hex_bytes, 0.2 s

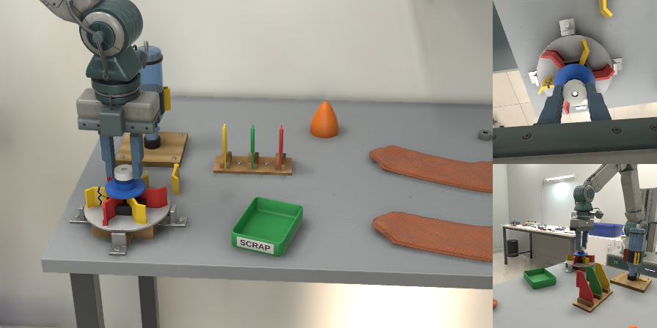R -182 583 1015, 0 100 0, 99 0 -13, 30. Camera 678, 0 49 87, 100 0 0

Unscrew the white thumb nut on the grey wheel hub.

8008008007FA8002CAFFF
